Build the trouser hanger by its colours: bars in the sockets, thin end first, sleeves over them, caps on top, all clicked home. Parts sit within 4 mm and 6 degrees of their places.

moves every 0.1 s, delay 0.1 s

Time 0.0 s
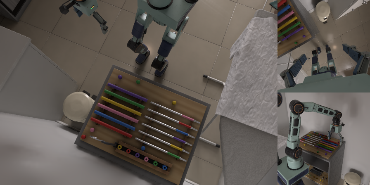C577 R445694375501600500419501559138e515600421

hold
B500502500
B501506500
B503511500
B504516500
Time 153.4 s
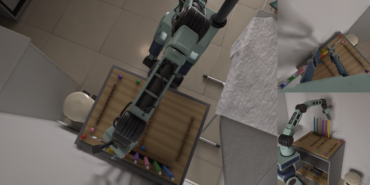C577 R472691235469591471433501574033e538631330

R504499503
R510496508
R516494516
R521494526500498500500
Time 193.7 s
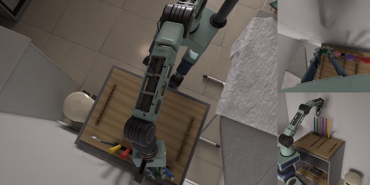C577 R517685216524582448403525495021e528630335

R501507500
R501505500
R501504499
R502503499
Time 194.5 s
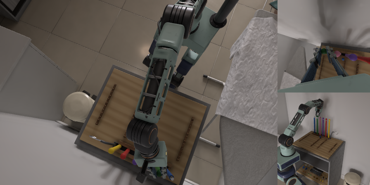C577 R518689215523583449403523495021e528630334

R505501498507500516500
R503502498507500516500
R501502499504501510500
hold
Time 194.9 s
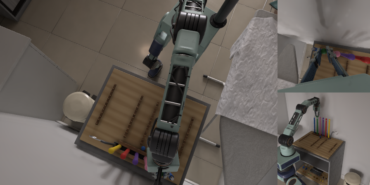C577 R520690215503591458400502496021e538632329

hold
hold
R500504500
R500509500
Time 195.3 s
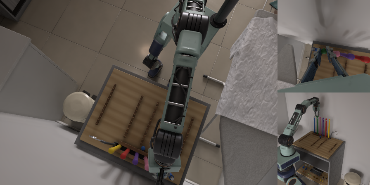C577 R519690215502591458400501497021e539632329

R500511500
R500512500
R500513499
hold
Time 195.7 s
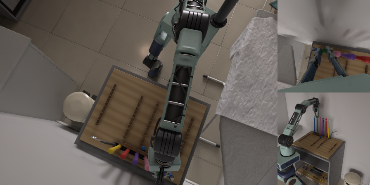C577 R519691215502590456400501497021e539631330

R500509500
R500504500
R500502499
R500500499
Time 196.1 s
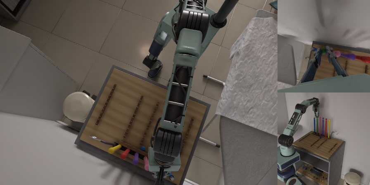C577 R519691215502590457400501497021e539631330

hold
hold
hold
R500500500500500500512
hold
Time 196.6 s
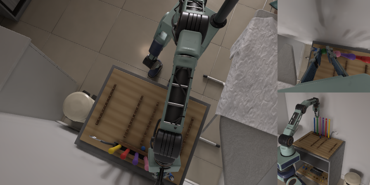C577 R519691215502591458400501497021e539632329

hold
hold
R500499503
R500498509
